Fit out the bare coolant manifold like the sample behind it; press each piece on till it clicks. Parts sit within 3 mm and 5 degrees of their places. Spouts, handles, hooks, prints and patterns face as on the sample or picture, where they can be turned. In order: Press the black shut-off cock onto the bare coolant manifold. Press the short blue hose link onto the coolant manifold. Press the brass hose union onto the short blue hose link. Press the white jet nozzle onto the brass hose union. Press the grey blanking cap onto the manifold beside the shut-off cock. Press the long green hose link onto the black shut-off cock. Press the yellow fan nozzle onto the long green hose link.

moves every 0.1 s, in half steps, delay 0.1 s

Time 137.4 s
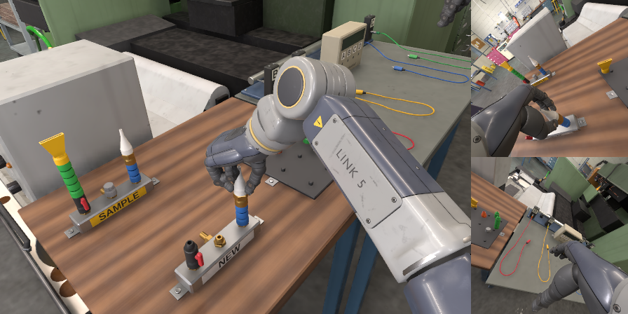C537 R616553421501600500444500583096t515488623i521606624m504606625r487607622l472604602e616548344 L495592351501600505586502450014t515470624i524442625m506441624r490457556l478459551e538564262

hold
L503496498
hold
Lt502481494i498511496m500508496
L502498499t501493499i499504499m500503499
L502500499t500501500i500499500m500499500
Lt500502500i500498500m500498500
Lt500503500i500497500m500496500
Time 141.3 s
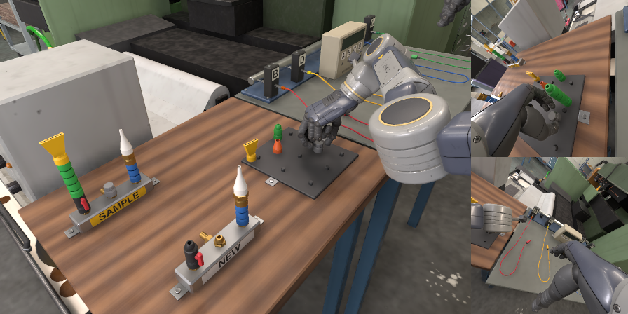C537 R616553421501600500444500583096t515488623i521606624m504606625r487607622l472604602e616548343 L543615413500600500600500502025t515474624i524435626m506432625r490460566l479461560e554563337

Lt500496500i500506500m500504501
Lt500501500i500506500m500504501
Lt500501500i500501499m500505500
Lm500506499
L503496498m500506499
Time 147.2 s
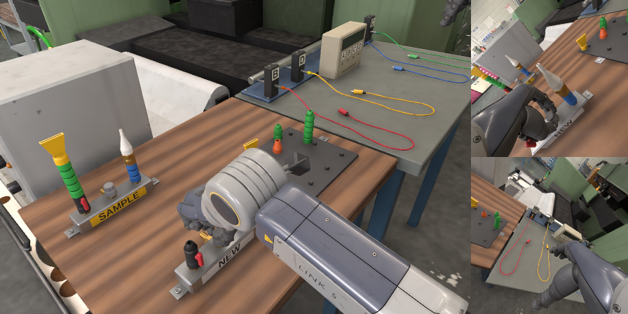C537 R617553421500600500444500583096t515488623i521606624m504606625r487607622l472604602e616548344 L486610341500600505556504417013t515471624i524445625m506441624r490457556l478458552e548576259

L501500497
L502494499
L502496499
hold
hold
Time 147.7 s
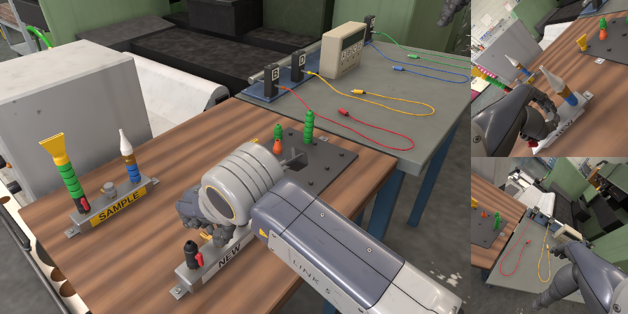C537 R616553421501600500444500583096t515488623i521606624m504606625r487607622l472604602e616548344 L486609341502600504556502417012t515470624i524446625m506441625r490457556l478458552e547575259

hold
L502500499t502481494i498508497m499509496l500500499
L502502499t500493499i499503499m500503499l500500499
Lt500501500i500499500m500499500l500500501
Lt500502500i500498500m500498500l500500501
L502494499t500503500i500497500m500497500
L503482498t500503500i500496500m500496500
L503464498t500511500i500485500m500488500r500502504l501502503
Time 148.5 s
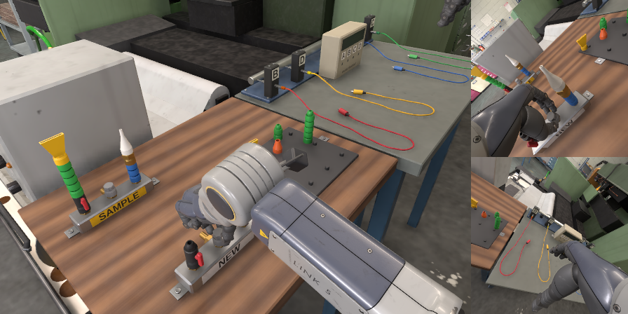C537 R616553421501600500444500583096t515488623i521606624m504606625r487607622l472604602e616548344 L485608341502600504556502417018t515473624i524443625m506439625r490457556l477458552e547575259

L504446500i499483500m500486500r500501503l501501503
L503424501t500507500i499485500r500502507l501502505e475460497
L504412502l501501504e470452498
L507408507r500500504l501501504e470452505
L516412518r500500502e472454511
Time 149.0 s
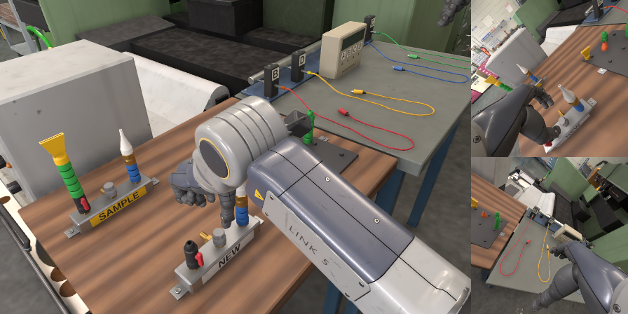C537 R616553421501600500444500583096t515488623i521606624m504606625r487607622l472604602e616548344 L485593341501600504556503417044t515483624i524424625m506424625r490459562l478461557e542567258

L529426541r500500502e472460523
L542444561l500500501e471466536
L553464578498500501500e473474546
L557480585r500501501e475480554
L559494588498500501500e478486559
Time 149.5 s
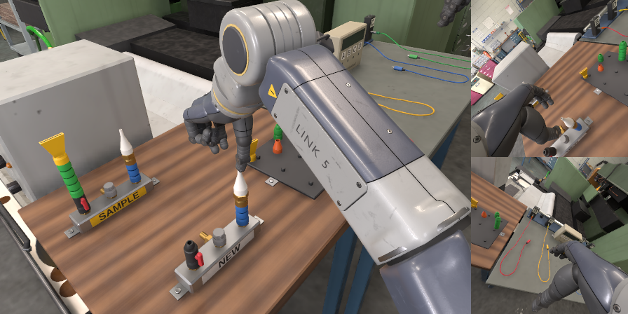C537 R616553421501600500444500583096t515488623i521606624m504606625r487607622l472604602e616548344 L494575354501600504556502417045t515483624i523424625m506424625r490459565l479461559e535557265

L559502588e482490564
L559506588e486492566
L558510586500500500500e489494569
L558516586e494496575
L558518586498500501500e498496578
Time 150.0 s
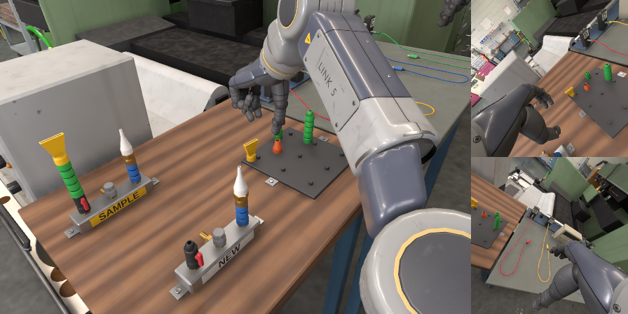C537 R616553421501600500444500583096t515488623i521606624m504606625r487607622l472604602e616548344 L509576378501600502556501417045t515483624i523424625m506424625r490460566l478461560e530554282

L558522586e502496577
L557524585e508498578
L557526585e513500580
L556528583500500500500e518500579
L555530581498500501500
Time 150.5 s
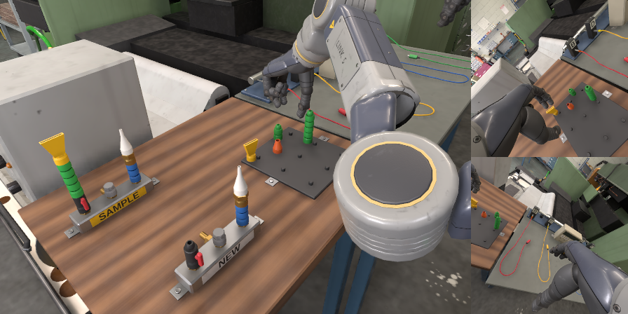C537 R616553421501600500444500583096t515488623i521606624m504606625r487607622l472604602e616548343 L524582401501600501556501417045t515483624i523424625m506424625r490460566l478461560e532553303

L554532580
L549530568
L539528553
L524522534
L514516517
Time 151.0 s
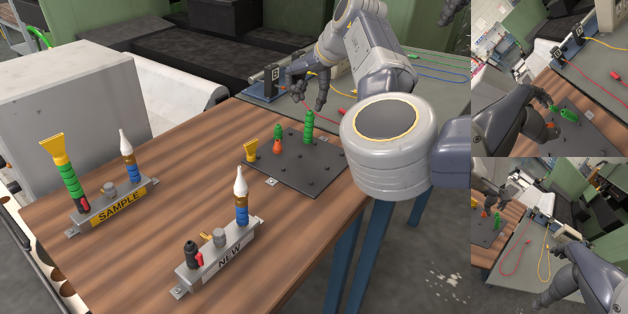C537 R616553421501600500444500583096t515488623i521606624m504606625r487607622l472604602e616548343 L537591421500600500556500417045t515483624i523424625m506424625r490460566l478461560e539554322

L506508506
hold
hold
hold
L504520500t500495500i500505500m500505500e501502502
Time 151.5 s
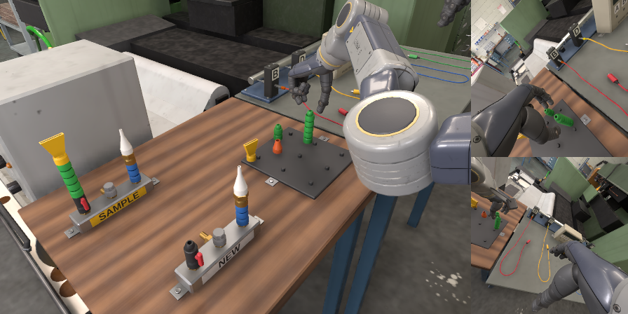C537 R616553421501600500444500583096t515488623i521606624m504606625r487607622l472604602e616548343 L538594424500600501556500417045t515483624i523424625m506424625r490460566l478461560e540555324

L504544500498502501500
L502562499t500495500i500505500m500505500
L502570499500500500500t500496500i500505500m500505500
L503562498t500496500i500505500m500505500
L503546498t500496500i500505500m500505500
